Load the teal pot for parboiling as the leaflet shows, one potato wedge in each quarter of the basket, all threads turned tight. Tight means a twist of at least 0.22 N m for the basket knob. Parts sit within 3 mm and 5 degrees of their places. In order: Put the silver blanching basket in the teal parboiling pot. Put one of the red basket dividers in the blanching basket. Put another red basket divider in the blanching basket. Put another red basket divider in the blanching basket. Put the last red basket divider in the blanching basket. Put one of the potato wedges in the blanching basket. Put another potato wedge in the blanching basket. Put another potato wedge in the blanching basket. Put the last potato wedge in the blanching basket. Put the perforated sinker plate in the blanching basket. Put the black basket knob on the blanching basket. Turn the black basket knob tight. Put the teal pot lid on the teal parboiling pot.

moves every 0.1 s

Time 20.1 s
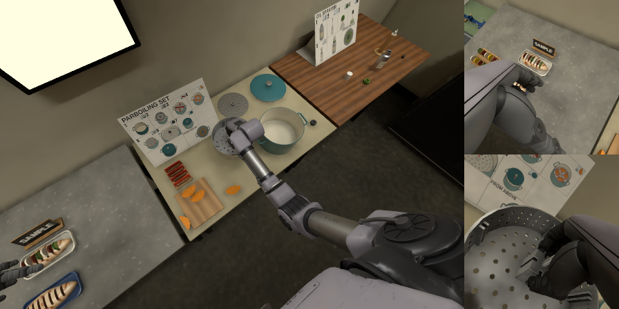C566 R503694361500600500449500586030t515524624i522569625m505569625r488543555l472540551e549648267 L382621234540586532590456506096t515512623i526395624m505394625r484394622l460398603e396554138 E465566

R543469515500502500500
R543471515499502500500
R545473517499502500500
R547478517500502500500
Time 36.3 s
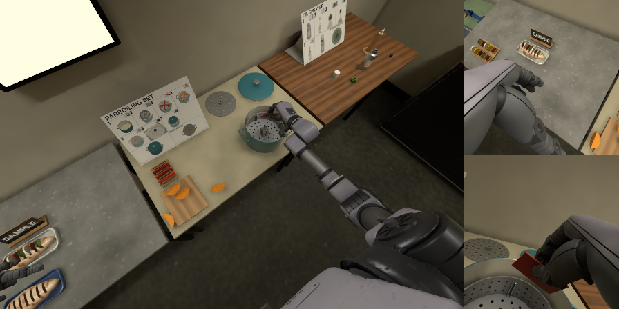C566 R550682386464584541482451585000t515540624i521554625m505552625r488542556l472540551e598640271 L386620238540586531590456505096t515512623i526395624m505394625r484394622l460398603e398552141 E465566

hold
hold
hold
hold
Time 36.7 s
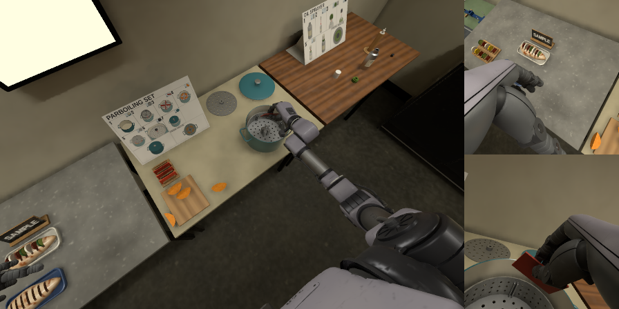C566 R550682386464584541482451585000t515540624i521554625m505552625r488542556l472540551e598640271 L385620238540586532590456505096t515512623i526395624m505394625r484394622l460398603e398553141 E465566

R501500500499500499500
R503500503496499496500
R506499505493497492500
R508499507488495487500
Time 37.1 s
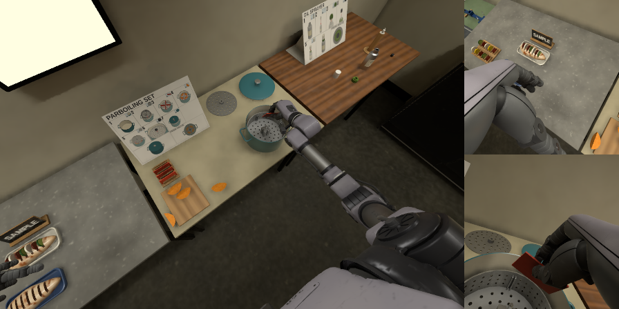C566 R552682387470590533476459588000t515540624i521554625m505552625r488542556l472540551e600639273 L386620238540586532590456505096t515512623i526395624m505394625r484394622l460398603e398553141 E465566

R510500508484494484500
R510499509483494482500
R511502509483494481500
R510512508485494484500
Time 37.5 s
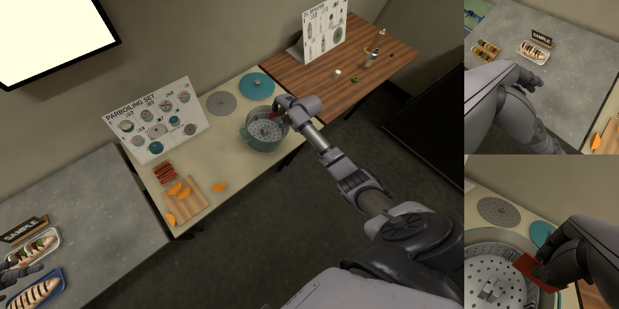C566 R557684390493599508461490592000t515540624i521554625m505552625r488542556l472540551e596635285 L386620238540586532590456505096t515512623i526395624m505394625r484394622l460398603e398553141 E465566

R507523506489496489500
R503531502494498494500
R501533500
R500529499
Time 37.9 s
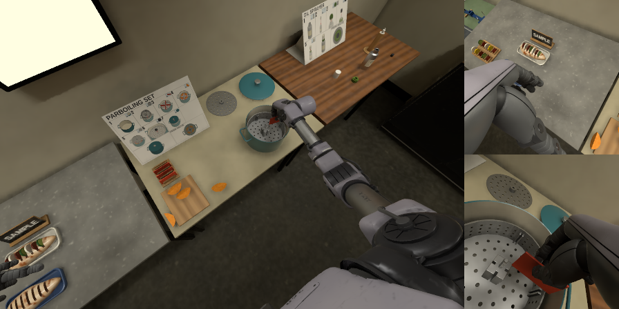C566 R559697391500600500458500591000t515540624i521554625m505552625r488542556l472540551e587635291 L386620238540586532590456505096t515512623i526395624m505394625r484394622l460398603e398553141 E465566

R500523500
R500513500
R500504500
hold
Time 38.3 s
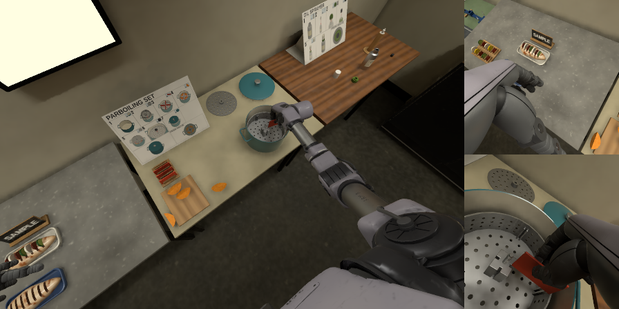C566 R559701391500600500458500591000t515540624i521554625m505552625r488542556l472540551e584635291 L386620238540586532590456505096t515512623i526395624m505394625r484394622l460398603e398553141 E465566

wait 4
R499500500
hold
hold
hold
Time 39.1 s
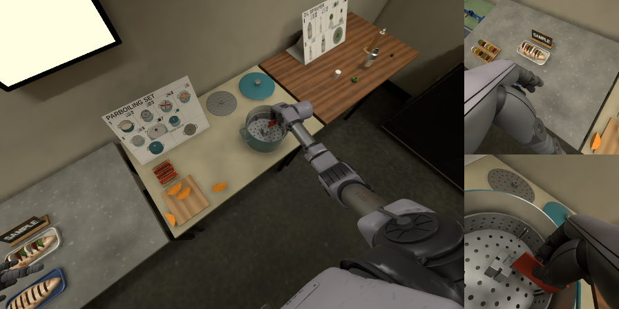C566 R559701391500600500458500591000t515540624i521554625m505552625r488542556l472540551e583635291 L386620238540586532590456505096t515512623i526395624m505394625r484394622l460398603e398553141 E465566

R500500500501498500500
R501500499503496501500
R501500499505494502500
R502501499505493502500
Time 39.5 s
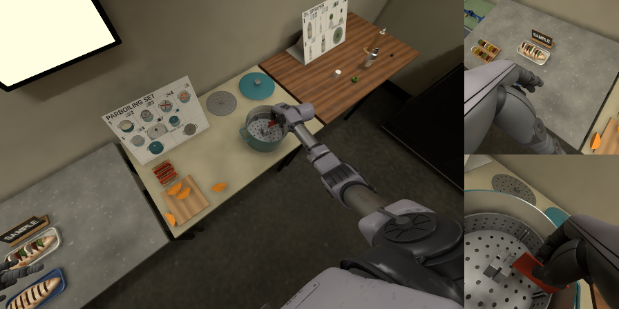C566 R559702390498600506452494588000t515540624i521554625m505552625r488542556l472540551e585636290 L386620238540586532590456505096t515512623i526395624m505394625r484394622l460398603e398553141 E465566

R501502499504495502500
R501502500502498501500
R500504500
R500504500
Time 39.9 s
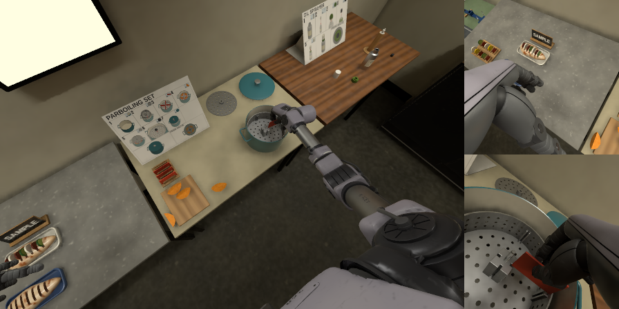C566 R559703391497600508449492586000t515540624i521554625m505552625r488542556l472540551e587636289 L385620238540586532590456505096t515512623i526395624m505394625r484394622l460398603e398553141 E465566

R500505500
R500505500t501512496m500493496r500501500l500501499
R499505500
R500506500
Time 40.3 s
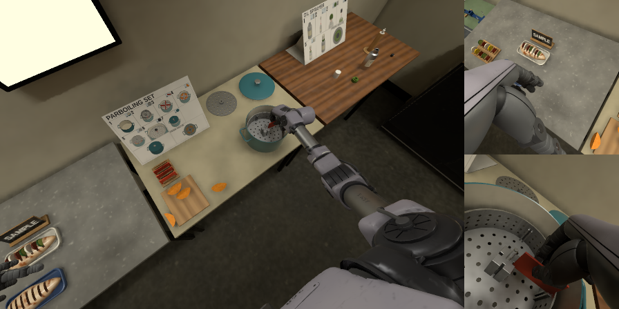C566 R559705390497600508449492586000t515540624i521554625m505552625r488543556l472541551e586636290 L386620238540586532590456505096t515512623i526395624m505394625r484394622l460398603e398553141 E465566

R500506500
R500505500
R500506500
R500506500
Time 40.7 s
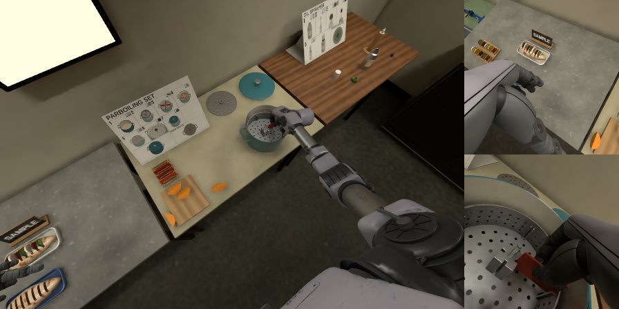C566 R559708390497600508449492586000t515540624i521554625m505552625r488543556l472541551e584636290 L386620238540586532590456505096t515512623i526395624m505394625r484394622l460398603e398553141 E465566

R500506500
R500506500
R500505500
R500505500
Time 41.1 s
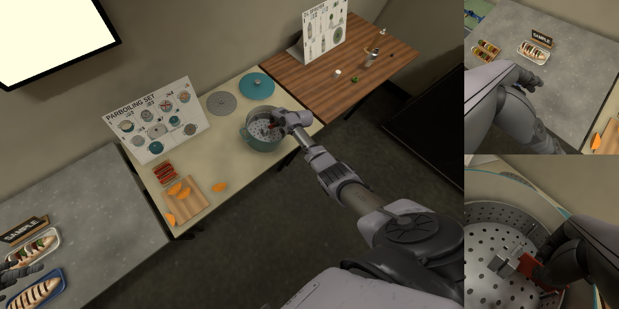C566 R559710390497600508449492586000t515540624i521554625m505552625r488543556l472541551e583636291 L385620238540586532590456505096t515512623i526395624m505394625r484394622l460398603e398553141 E465566

R500506500
R500506500
R500506500
R500505500
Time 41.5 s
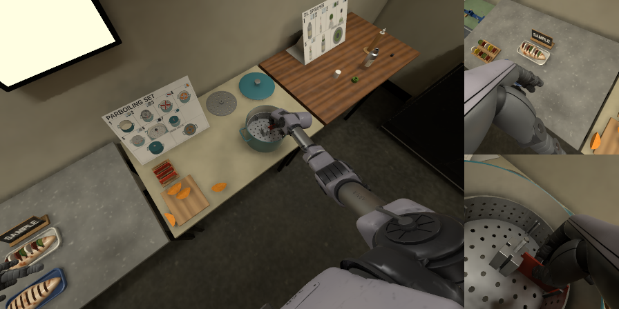C566 R559713390497600508449492586000t515540624i521554625m505552625r488543556l472541551e581635292 L386620238540586532590456505096t515512623i526395624m505394625r484394622l460398603e398553141 E465566

R500505500
R500506500
R500506500
R500504500
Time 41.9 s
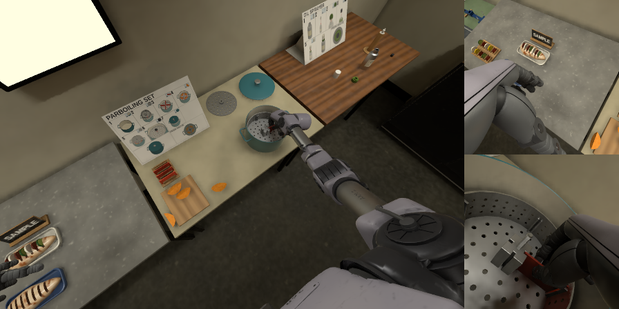C566 R559715390497600508449492586000t515540624i521554625m505552625r488543556l472541551e579635293 L385620238540586532590456505096t515512623i526395624m505394625r484394622l460398603e398553141 E465566

R500503500
R500503500
hold
R500503500
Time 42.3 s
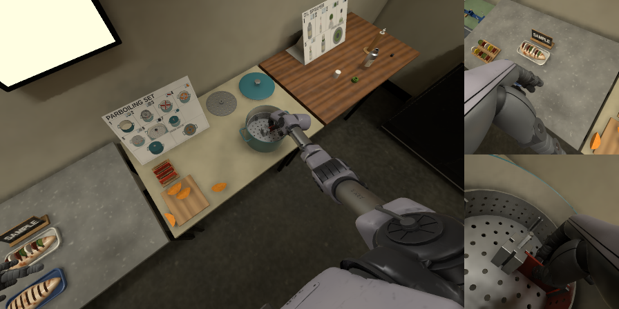C566 R559716391497600508449491586000t515540624i521553625m505552625r488543556l472541551e578635294 L386620238540586532590456505096t515512623i526395624m505394625r484394622l460398603e398553141 E465566

hold
R500500500
R500500499
hold
hold
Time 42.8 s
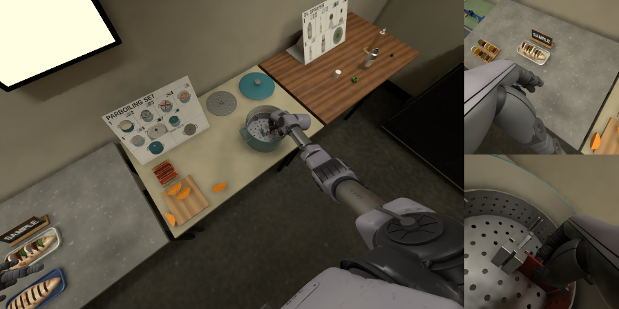C566 R559716391497600508449492586000t515540624i521553625m505552625r488543556l472541551e578635294 L386620238540586532590456505096t515512623i526395624m505394625r484394622l460398603e398553141 E465566

hold
hold
R499500499t501510497i500494498m500496498
Rt500503499i500498499m500498499
Rt500499500i500501500m500501500
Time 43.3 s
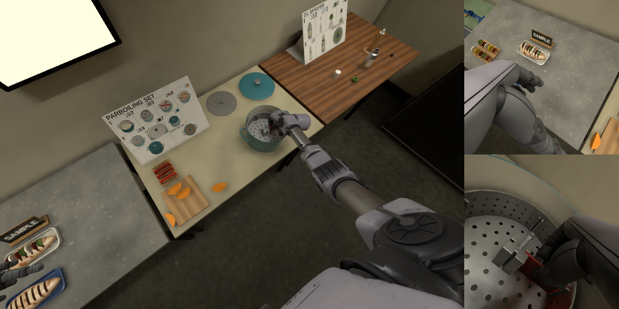C566 R559716390497600508449492586000t515539624i521554625m505552625r488543556l472541551e579635294 L386620238540586532590456505096t515512623i526395624m505394625r484394622l460398603e398553141 E465566

hold
Rt500499500i500501500m500501500
Ri500501500
Rt500497500i500503500m500503500
Rt500494500i501506500m500507500r500499503l500499502
Rt500495500r500499505l500499504
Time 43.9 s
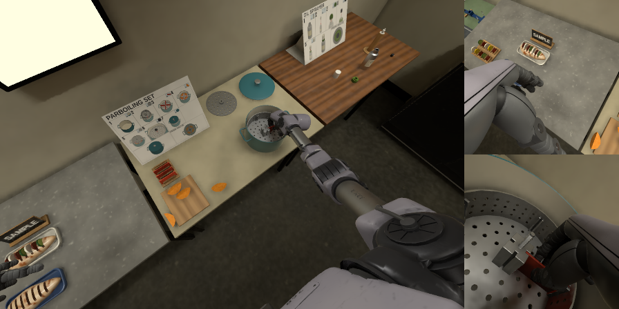C566 R559716390497600508449492586008t515535624i521558625m505557625r488543557l472540551e578635294 L385620238540586532590456505096t515512623i526395624m505394625r484394622l460398603e398553141 E465566

Rt500498500r500499505l500499504
Rm500502500r500499505l500499505
Rr500499504
R500498500r500499504l500499503
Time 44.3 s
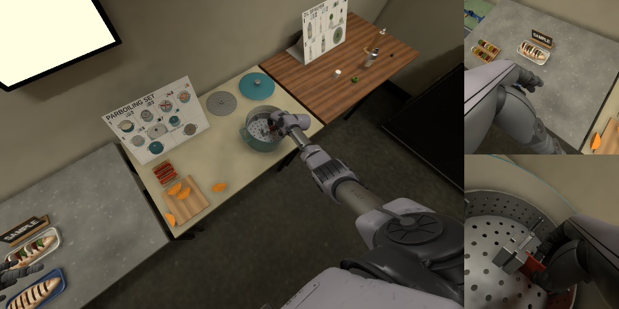C566 R559716390497600508449492586014t515533624i522561625m505561625r489541563l473539557e578635294 L385620238540586532590456505096t515512623i526395624m505394625r484394622l460398603e398553141 E465566

R500488500l500499502
R501477500l500499502
R501467500
R499462500
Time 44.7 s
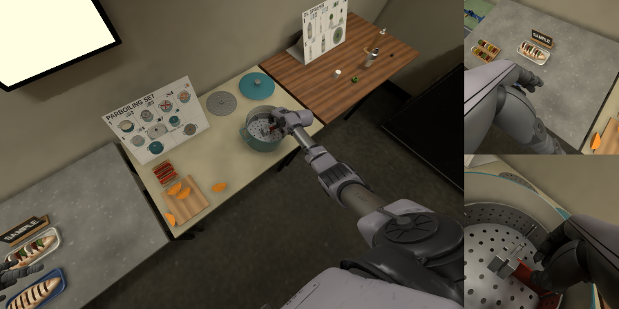C566 R559707390497600508449492586014t515533624i522561625m505561625r489540566l473538559e584636290 L385620238540586532590456505096t515512623i526395624m505394625r484394622l460398603e398553141 E465566

R496460499501500501500
R490461496503500502500
R475472489509501504500
R459485484514502505500
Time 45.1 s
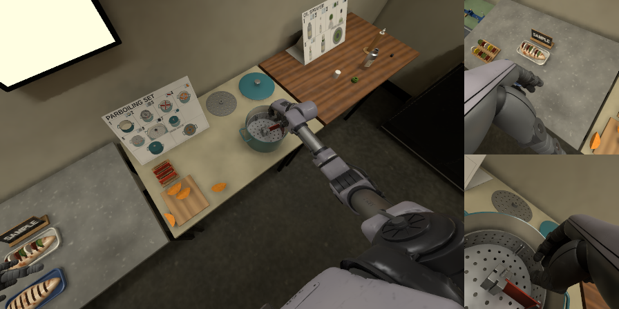C566 R554691389495599515450485585014t515533624i522561625m505561625r489541566l473538560e591637284 L386620238540586532590456505096t515512623i526395624m505394625r484394622l460398603e398553141 E465566

R449493479517503507500
R447495479519503508500
R452497481518502507500
R456498483516502506500
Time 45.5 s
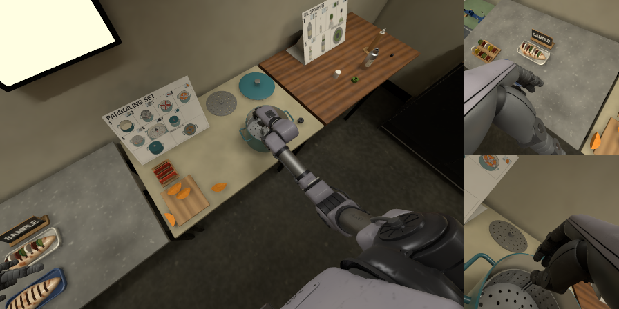C566 R532688381487591540457459580014t515533624i522561625m505561625r489540566l473538560e580647269 L386620238540586532590456505096t515512623i526395624m505394625r484394622l460398603e398553141 E465566

R466499487512502505500
R475500491508501504500
R486501495505500502500
R495500498502499501500
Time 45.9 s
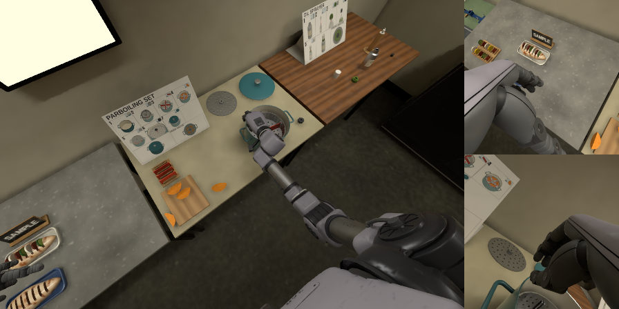C566 R521687378484584552461446575014t515533624i522561625m505561625r489540566l473538560e572649263 L385620238540586532590456505096t515512623i526395624m505394625r484394622l460398603e398553141 E465566

hold
hold
B500501501
B504508508
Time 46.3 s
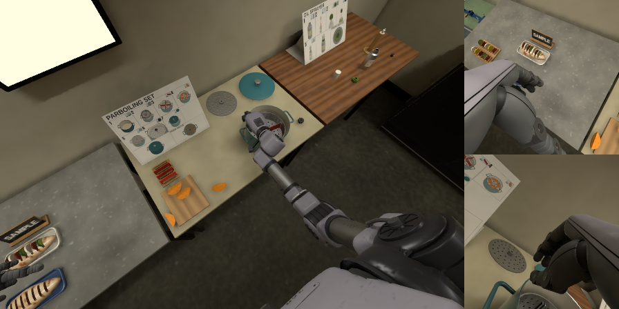C566 R521687378483584552460446574014t515533624i522561625m505561625r489540566l473538560e572649263 L385620237540586532590456505096t515512623i526395624m505394625r484394622l460398603e398553141 E465566

B510520521
B516534535
B520545546
B522551552
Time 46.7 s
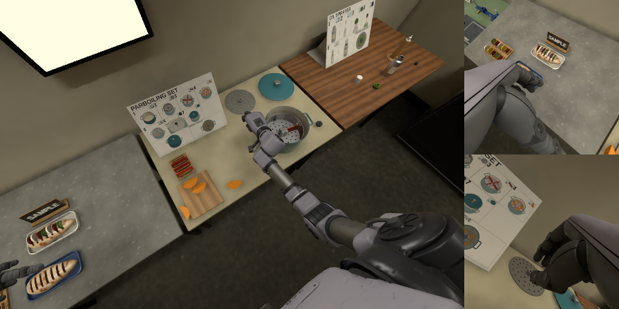C566 R510687374481584551458446573014t515533624i522561625m505561625r489540566l473538560e564650260 L378621230539586533590456507096t515512623i526395624m505394625r484394622l460398603e393554134 E465566

B522551552
B522548549
B518539540
R502500501 B512528529
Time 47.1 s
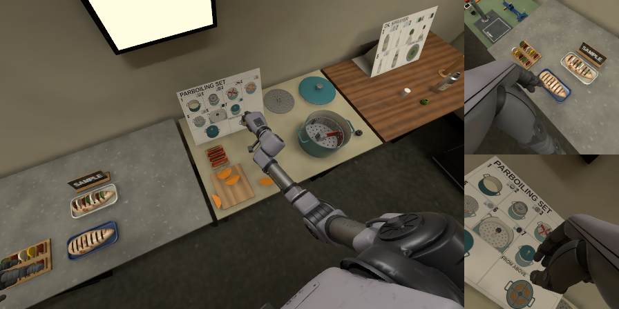C566 R514689378482584551459446573014t515533624i522561625m505561625r489540566l473538560e569652264 L383622235539586533590456507096t515512623i526395624m505394625r484394622l460398603e398556138 E465566

B506513514
hold
hold
hold
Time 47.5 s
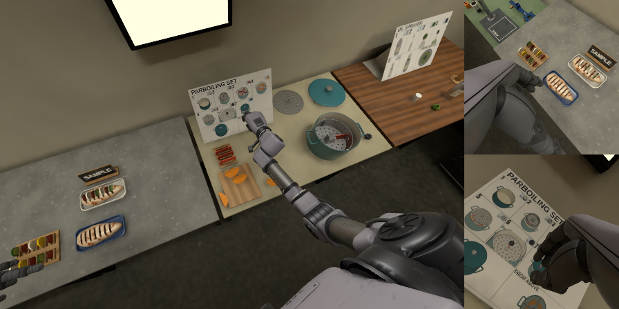C566 R518688377483584552460446574014t515533624i522561625m505561625r489540566l473538560e570651262 L383621236540586532590456506096t515512623i526395624m505394625r484394622l460398603e396554139 E465566

hold
hold
hold
R490503494495501499500
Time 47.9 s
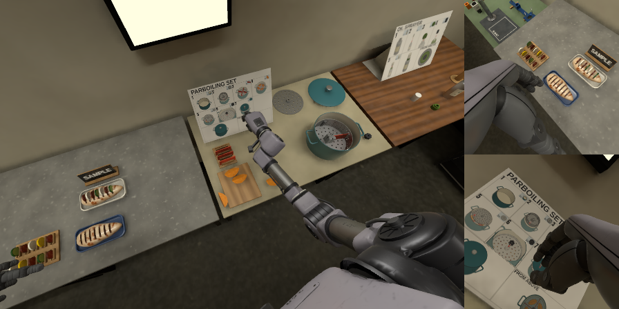C566 R517688377483584552460446574014t515533624i522561625m505561625r489540566l473538560e569651262 L383621236540586532590456506096t515512623i526395624m505394625r484394622l460398603e396554139 E465566

R479507488490502497500
R467510481485502495500
R461512477481502494500
R455514473477503493500
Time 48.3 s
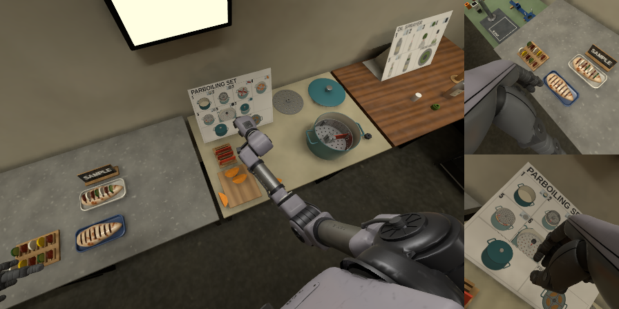C566 R506693369489594534459465584014t515533624i522561625m505561625r489540566l473538560e556651260 L383621236540586532590456506096t515512623i526395624m505394625r484394622l460398603e396554139 E465566

R454515473477503493500
R458517475479502494500
R467519480483502495500
R480520488490502496500
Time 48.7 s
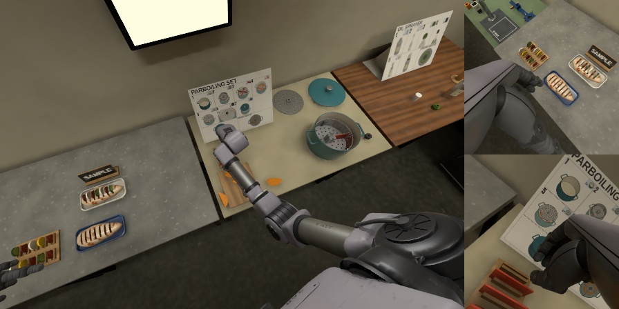C566 R488701357499600504461496592014t515533624i522561625m505561625r489540566l473538560e537647262 L383621236540586532590456506096t515512623i526395624m505394625r484394622l460398603e396554139 E465566

R492518495496501498500
R499511498498500500500
R500504500
hold
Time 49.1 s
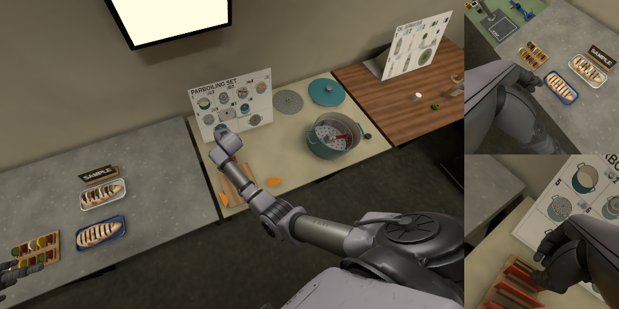C566 R486706355500600500462500592014t515533624i522561625m505561625r489540566l473538560e535646264 L383621236540586532590456506096t515512623i526395624m505394625r484394622l460398603e396554139 E465566

hold
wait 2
R501500500
R502500501
hold
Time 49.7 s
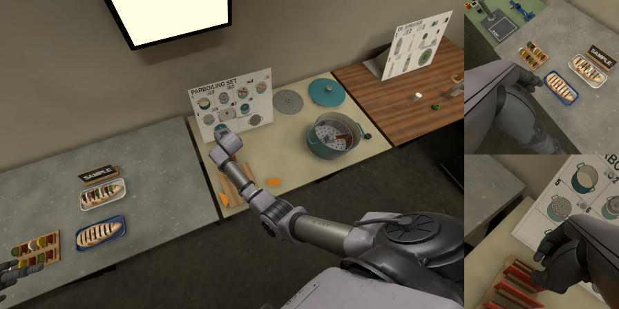C566 R486706356500600500462500592014t515533624i522561625m505561625r489540566l473538560e535646264 L383621236540586532590456506096t515512623i526395624m505394625r484394622l460398603e396554139 E465566

hold
hold
R500509500
R500517500
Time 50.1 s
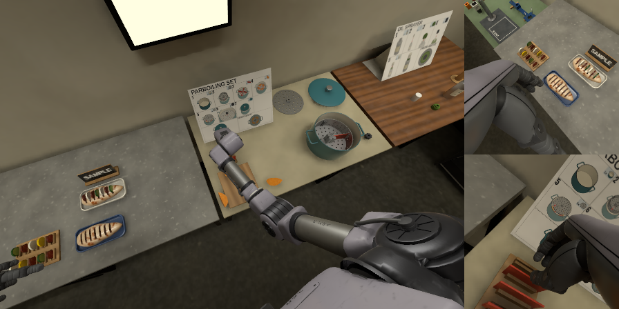C566 R486707356500600500462500592014t515533624i522561625m505561625r489540566l473538560e535646264 L383621236540586532590456506096t515512623i526395624m505394625r484394622l460398603e396554139 E465566

R500520500
R499519500
R499517500
R500514499
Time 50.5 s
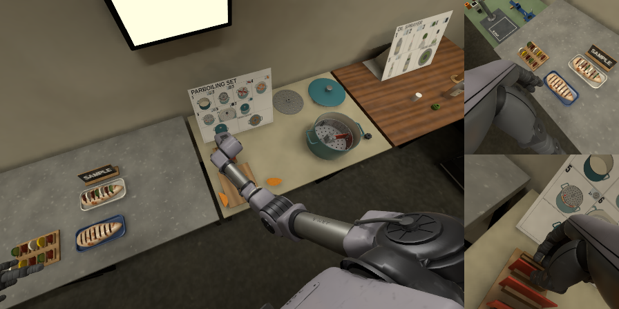C566 R486716356500600499462501592014t515533624i522561625m505561625r489540566l473538560e535645266 L383621236540586532590456506096t515512623i526395624m505394625r484394622l460398603e396554139 E465566

R501511500
R500510500
R500506500
hold
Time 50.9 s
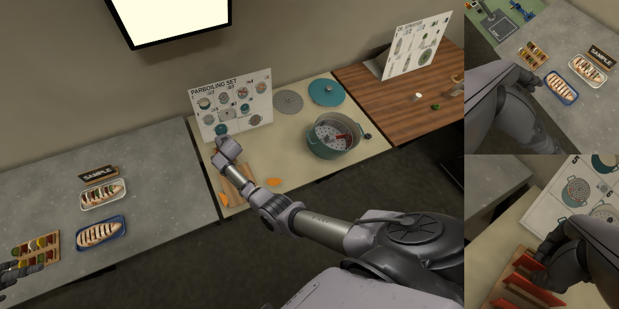C566 R486720356500600500462500592014t515533624i522561625m505561625r489540566l473538560e534644268 L383621236540586532590456506096t515512623i526395624m505394625r484394622l460398603e396554139 E465566

hold
hold
Rt500502500i500498500m500498500
Rt500505500i500495500m500495500
Rm500495500
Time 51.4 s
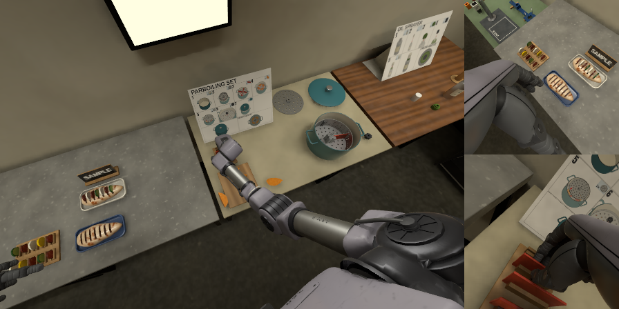C566 R486720356500600500462500592008t515536624i521558625m505558625r489540566l473538560e534644268 L383621236540586532590456506096t515512623i526395624m505394625r484394622l460398603e396554139 E465566

Rt500505500i500495500m500495500
Rt500504500i500495500m500495500
Rt500504500i499495500m500495500
Rt500502499i500499499m500499499
